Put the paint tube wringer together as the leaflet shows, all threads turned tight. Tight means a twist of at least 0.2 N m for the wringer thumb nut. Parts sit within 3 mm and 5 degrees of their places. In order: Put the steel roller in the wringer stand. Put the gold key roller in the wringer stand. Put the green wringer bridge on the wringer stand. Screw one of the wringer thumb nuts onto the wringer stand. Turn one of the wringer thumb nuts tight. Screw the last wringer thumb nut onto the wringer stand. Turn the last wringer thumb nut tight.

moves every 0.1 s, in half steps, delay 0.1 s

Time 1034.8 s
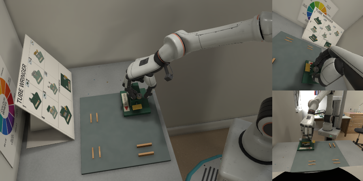C546 R499702446500600501401500517030t521541676i534592678m509592678r486557594l470555585e617597401

R502500501499464502500
R502500501499456502500
R501498503498446499500
R501498503498442499500
R502500504498434499500
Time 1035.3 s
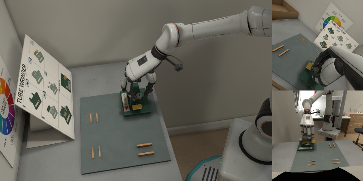C546 R499702447499600502404500473030t521541676i534592678m509592678r486557594l470555585e610598406

R502500504497422498500
R501500503497416498500
R500500504497414498500
R501500503497428498500
R499502502498450496500t500499500m500499499
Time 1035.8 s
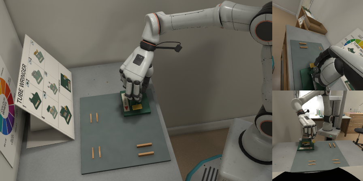C546 R499702447498600501448500415030t521541676i534592678m509592678r486557594l470555585e593603418

R502502501498472496500t500505500i500495500m500494499
Rt500510500i500490500m500495500
Ri500496500m500496500
R503500499501500498500t500503500i500495500m500502500
Rt501504498i499497499m499496498r500500499l500500499
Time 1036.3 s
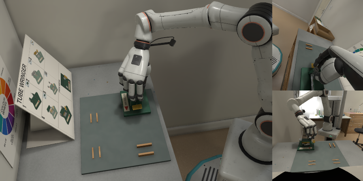C546 R499702447499600500464500407019t521547677i534586678m509589678r486557594l470555585e586606423

Rt502516494i498491497m499490496r500500496l500501497
Rt503524492i498488496m499486495l501500496
Rt502518494i499491497m500489496r500500496l501501496
Rt502518494r500500496l501501496
R503498499500512500500r500500496
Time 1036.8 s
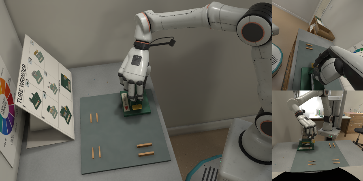C546 R499703447499600500464500407016t521548676i534584678m509587677r486557589l470556580e586607423

R503498499500530500500r500501496l500501497
R503498499500554500500t502520494i498491497m499489496r500501496l500501497
R504498498500576500500t503523492i497490496m499487495r500501496l500501497
R504498498501586503500t503526491i497488496m499486495r499501496l500501497
R504498498502588504500t503527490m499485494l500501497
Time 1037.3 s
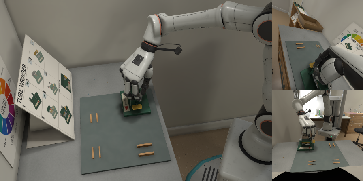C546 R499703447501600499426500433015t521549676i534583677m509587677r486558583l470558575e595602418

R504498498503582502500r499502498l500501498
R503498499503568502500i498488495r500502498
R503498499503560502500
R503498499503554502500
R503498499503544502500
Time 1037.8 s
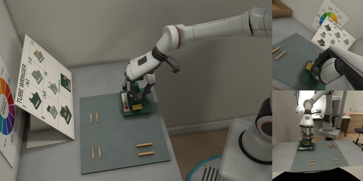C546 R499703446500600499400500494014t521550675i534583677m508587678r486560580l469559572e611598405

R503498499502536501500
R503498499502534501500
R503498499502536501500
R503498499502534501500
R502498501501534498500
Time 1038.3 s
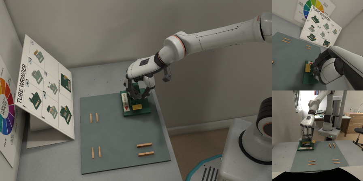C546 R499703446499600499405499530014t521550675i534584677m508587678r486560580l469559572e617597401

R500498500501534498500
R500498500503534499500t503525491i496486495r499501499
R503498499502532501500
R502498501500532500500
R502498501501540498500
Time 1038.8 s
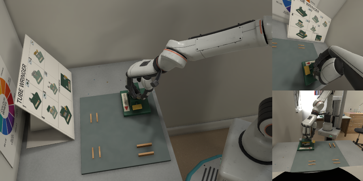C546 R498703446499600500418499558014t521550675i534584677m508587678r485561579l469559572e619597400

R502498501501548498500
R502498501501552498500
R502498501501560498500
R500498500500574500500
R500498500500584500500
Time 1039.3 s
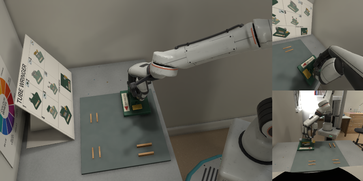C546 R498703446499600500457500590014t521550675i534584677m508587678r485561579l469559572e613597401

R501498503499588497500
R501498503499590497500
R501498503499590497500
R502498501499590497500
R503498502498588496500
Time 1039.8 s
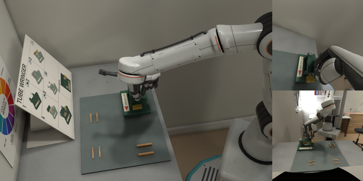C546 R497703446498600501540500592015t521549676i533584677m508586678r485561579l469559572e589602403

R503498502497590498500t501525491
R503498502497590498500
R503498502497588498500
R503498502498590499500
R504498500497590501500i498488496
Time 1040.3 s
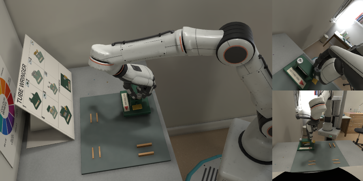C546 R497703447499600501595500531014t520549675i533583677m508587678r485561579l469559572e567614410

R504498500497590501500
R505498499497588501500t504524492
R505498499497590501500
R505496499496590502500t507523492i497491497
R504496498496588502500
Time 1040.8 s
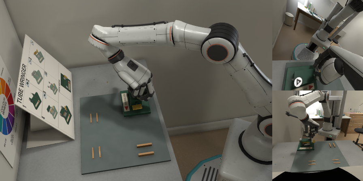C546 R498703448500600501585500448014t515549675i534581677m508587678r485561579l469559572e561622421

R502496497498580503500t510522493m500485494
R504498498498558503500t511522493m500486494
R503498499498536503500t513521493m500488494
Rt514521493
R503498499500504504500t509513497i498493498m500493497
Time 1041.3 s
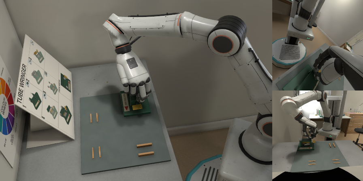C546 R498703447501600500545500411015t514549675i534584678m509586677r485561579l469559572e567619427

Rt501502499i500498499m500499500
R503498502t499500500i500500499m500501501
Rt499499500i500501500m500502501
R502498501500500500500t500499500i500501500m500502500
Rt500498500i500502500m500503500
Rt503495500i500506500m500505499r500498503l501498503
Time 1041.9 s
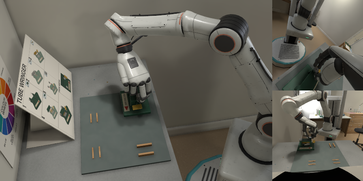C546 R498703447499600500545500411019t512547675i534586678m509588678r485561579l469559572e568618427

Rt506495501i500507500r500499505l500499505
Rt506496501i500504500m500501500r501496507l501497505
R503492499t505496501i500504500m500502501r500498508l501498506
R503474499t503491500i500508500m500508500r500500505l500500505
R508454498t502496500i500504500m500504500r500501505l500501504
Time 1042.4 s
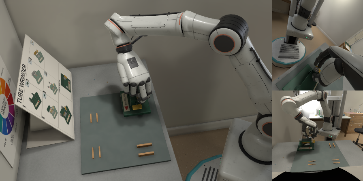C546 R498702447499600500545500411031t519541676i534593678m509593678r486557587l469556579e568618427

R520442493t501493500i500507500m500507500r500500503l501500502
R535440488t501497500i500503500m500503500r500500503l501500502
R550442481t500493500i500507500m500507500r500499502l501499502
R560446477t500497500i500502500m500503500
R559450478t500494500i500505500m500505500
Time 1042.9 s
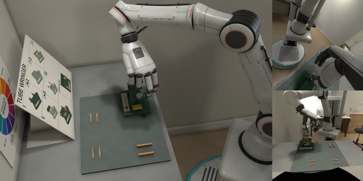C546 R505688445498600500545501411050t521531676i534602678m509602678r486558593l469556584e576611423

R550458481
R538468485t500495500i500504500m500504500
R527480490
R514492496t500499500
hold
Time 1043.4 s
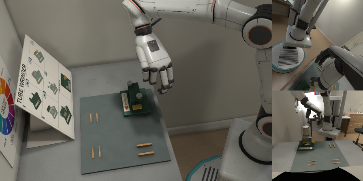C546 R516678440498600501545501411063t521524676i534608678m509609678r486557594l470556584e588604417

hold
hold
R503498499
hold
hold
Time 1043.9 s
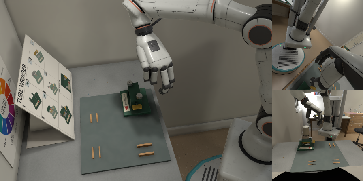C546 R517678440499600500545500411063t521524676i534608678m509609678r486557594l470556584e587605417

hold
hold
hold
hold
hold
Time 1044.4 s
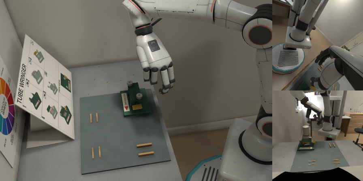C546 R517678440499600500545500411063t521524676i534608678m509609678r486557594l470556584e587605417

done
